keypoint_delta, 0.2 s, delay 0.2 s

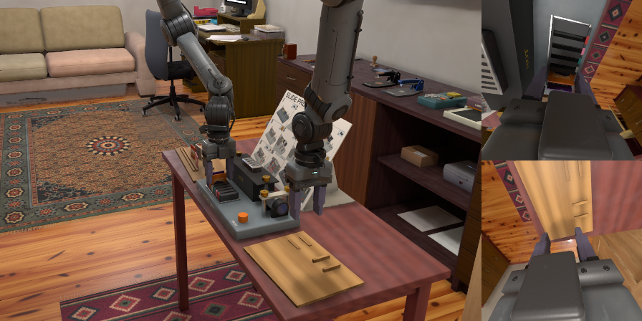R 157 546 996, 0 100 0, 92 0 39, 50. L -61 636 1375, 1 100 1, -92 1 -40, 56. Base. Camera 718, 0 39 92, 100 -1 0

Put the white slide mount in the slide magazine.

R500500500500500499500500499 L500484501499500500499500500 B500500500
